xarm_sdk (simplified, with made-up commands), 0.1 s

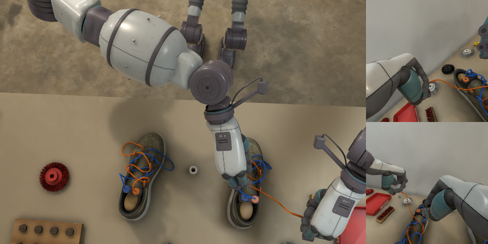R 866 132 223, 22 45 -86, 97 -2 24, 3, tips 21 41 153, 24 75 155, 9 54 93. L 948 293 186, 15 -8 -99, -97 17 -16, 0, tips 24 -48 133, 28 -65 136, 9 -56 79. Base. Camera 980 5 1023, -27 -6 -96, -16 99 -1
right.set_servo_cartesian([865.7, 131.7, 222.7, 164.4, -26.1, 95.8])
right.set_gripper_position(22)
right.move_thumb(21.0, 41.1, 153.4)
right.move_index(23.7, 75.3, 154.8)
right.move_middle(8.8, 53.9, 93.2)
left.set_servo_cartesian([947.9, 292.9, 185.9, -170.7, -2.9, -100.7])
left.set_gripper_position(0)
left.move_thumb(23.8, -48.4, 133.5)
left.move_index(27.7, -64.7, 136.0)
left.move_middle(9.0, -55.7, 78.7)
base.move(0.0, 0.0, 0.0)

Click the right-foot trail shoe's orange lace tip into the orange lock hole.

right.set_servo_cartesian([861.9, 155.9, 231.9, 165.1, -28.1, 94.5])
right.set_gripper_position(24)
right.move_thumb(21.0, 41.0, 153.6)
right.move_index(23.6, 75.3, 154.8)
right.move_middle(8.8, 54.0, 93.3)
left.set_servo_cartesian([923.8, 290.0, 186.4, -174.8, -14.8, -97.0])
left.set_gripper_position(1)
left.move_thumb(25.1, -53.4, 130.4)
left.move_index(28.4, -60.7, 133.9)
left.move_middle(8.9, -55.7, 79.5)
